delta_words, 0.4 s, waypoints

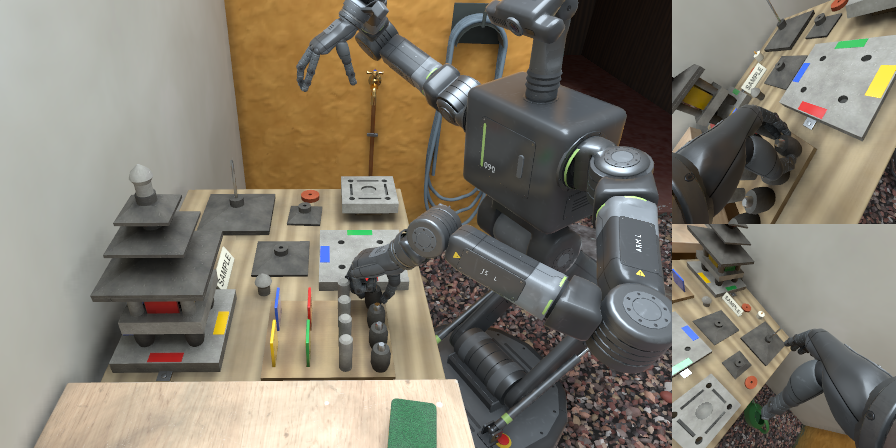R -16 379 1135, 1 100 0, -95 1 -31, 96, tips 15 -12 123, 21 106 124, 4 106 125, -13 107 122, -28 104 102. L 75 654 718, 0 100 0, 87 0 -49, 27, tips 15 -27 123, 24 -69 125, 6 -69 124, -10 -40 60, -21 -40 54. Base. Camera 700, 0 56 83, 100 0 0

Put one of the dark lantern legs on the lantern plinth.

R right 0t500500500i500500500m500500500r500500500 L left 12 up 50 away 41 close 15t501492498i500505499m500503499r500499497l500500497 B500500500
